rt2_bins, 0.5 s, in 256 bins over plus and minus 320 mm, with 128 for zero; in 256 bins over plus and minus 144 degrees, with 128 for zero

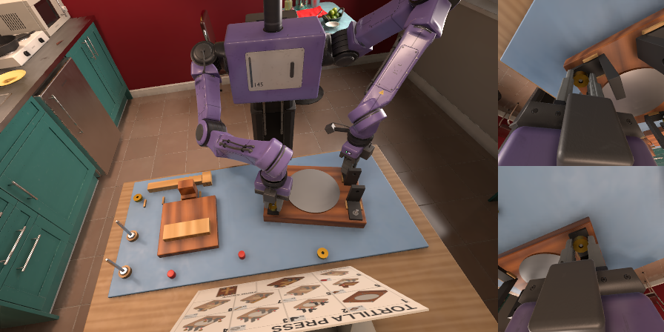R 561 -29 74, 0 -1 -100, -31 -95 1, 27. L 431 226 74, 0 0 -100, 72 -70 0, 29. Base. Camera 950 -42 709, -65 -8 -76, -1 100 -9

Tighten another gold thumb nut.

0 128 129 128 128 128 166 152 128 128 128 128 128 73 255 128 128 128
